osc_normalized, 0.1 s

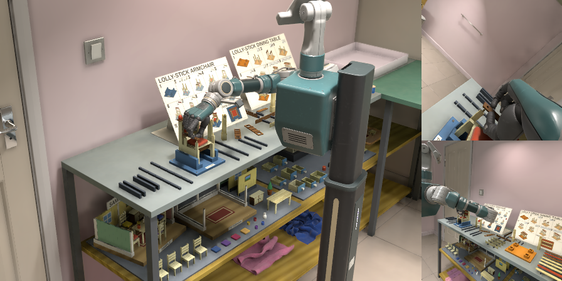R 439 83 120, 9 43 -90, -1 90 43, 2, tips 18 34 105, 18 58 108, 6 45 64, -10 42 57, -22 41 52. Base. Camera -649 1665 1037, 49 -76 -43, -84 -54 1

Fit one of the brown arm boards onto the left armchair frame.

[-0.002, -0.002, -0.003, 0.000, -0.004, 0.002, 0.99, 0.000, 0.000, 0.000, 0.000, 0.000, 0.000, 0.000, 0.000, 0.000, 0.000, 0.000, 0.000, 0.000, 0.000, 0.000, 0.000, 0.000, 0.000]
